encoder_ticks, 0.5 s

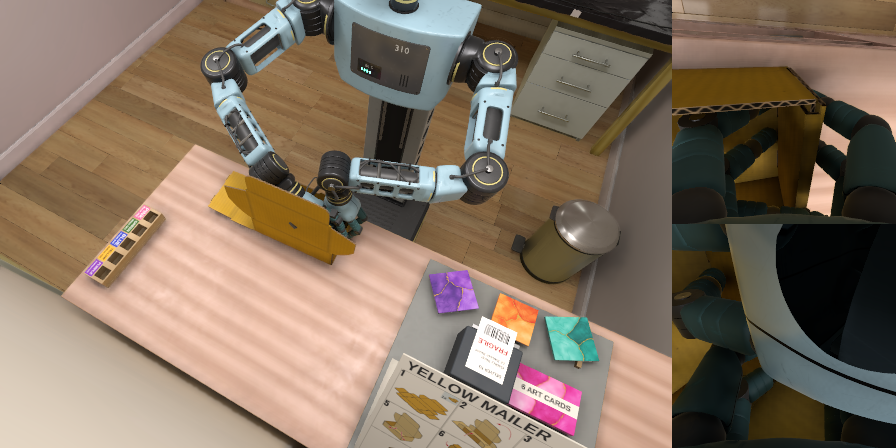R joints 77 30 -88 87 111 -40 -45, 524 68 75, 10 79 -60, 2 61 80, 0, tips 19 6 126, 19 15 133, -19 11 134, -19 3 127. L joints 76 21 -82 92 75 -101 -17, 458 66 28, -1 15 -99, -6 99 15, 14, tips 19 17 129, 19 -13 128, -19 -13 129, -19 16 129. Torso joints 646. Base. Camera 888 258 911, -42 -22 -88, -46 89 0
2925,2384,1051,3037,3308,1594,1540,0,19,6,126,19,15,133,-19,11,134,-19,3,127,2916,2292,1114,3099,2900,895,1853,14,19,17,129,19,-13,128,-19,-13,129,-19,16,129,646,0,0,2048

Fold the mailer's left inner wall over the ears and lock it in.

2955,2485,1065,3114,3342,1552,1526,0,19,17,118,19,-26,107,-19,-30,105,-19,27,108,2938,2292,1133,3109,2923,865,1860,21,19,20,130,19,-19,130,-19,-19,130,-19,19,130,647,0,0,2048
